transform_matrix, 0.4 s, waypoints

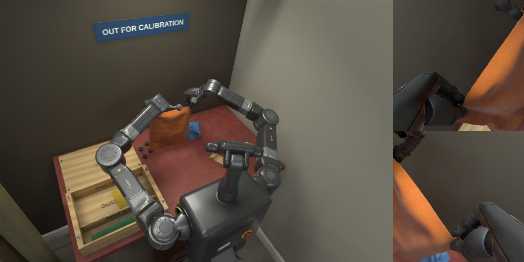R 608 -195 1166, 16 -3 -99, 94 32 14, 0, tips 14 38 126, 24 49 125, 6 50 127, -10 43 56, -22 41 51. L 608 12 1164, 20 13 -97, -93 34 -14, 0, tips 17 -41 125, 25 -51 126, 5 -47 126, -10 -43 56, -22 -42 51. Base. Camera -318 369 2026, 59 -41 -69, -49 -87 9
right matrix: -0.313 0.936 0.159 0.608 0.946 0.322 -0.034 -0.195 -0.083 0.139 -0.987 1.166; gripper: 0.000; thumb: 0.014 0.038 0.126; index: 0.024 0.049 0.125; middle: 0.006 0.050 0.127; ring: -0.010 0.043 0.056; little: -0.022 0.041 0.051
left matrix: -0.312 -0.929 0.198 0.608 -0.931 0.341 0.133 0.012 -0.191 -0.142 -0.971 1.164; gripper: 0.000; thumb: 0.017 -0.041 0.125; index: 0.025 -0.051 0.126; middle: 0.005 -0.047 0.126; ring: -0.010 -0.043 0.056; little: -0.022 -0.042 0.051
base: 0.000 0.000 0.000

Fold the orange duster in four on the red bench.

right matrix: -0.313 0.936 0.159 0.607 0.946 0.322 -0.034 -0.196 -0.083 0.140 -0.987 1.163; thumb: 0.017 0.059 0.118; index: 0.022 0.043 0.123; middle: 0.005 0.040 0.121; little: -0.021 0.041 0.051
left matrix: -0.312 -0.929 0.198 0.608 -0.931 0.341 0.133 0.013 -0.191 -0.143 -0.971 1.161; thumb: 0.016 -0.059 0.119; index: 0.021 -0.043 0.123; middle: 0.005 -0.040 0.121; ring: -0.011 -0.043 0.056; little: -0.021 -0.042 0.051
